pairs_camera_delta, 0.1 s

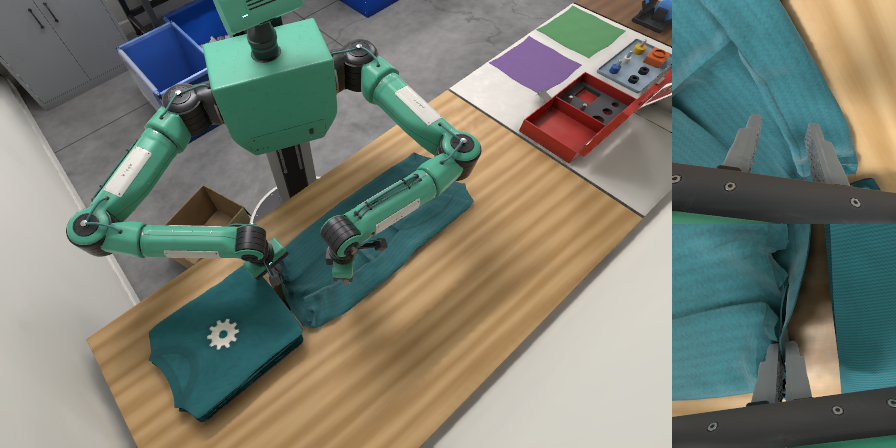R -171 135 1159, 18 43 89, -75 64 -16, 4. L 28 129 1065, 8 49 87, -9 87 -49, 42. Base. Camera 1900, -7 -51 -86

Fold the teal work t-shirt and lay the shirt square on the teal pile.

R: grip=-1 | L: position x=+12 y=-10 z=+6 rotation rx=-0.9 ry=-3.8 rz=-6.4 | base forward=+0 left=+0 turn_left=+0.0
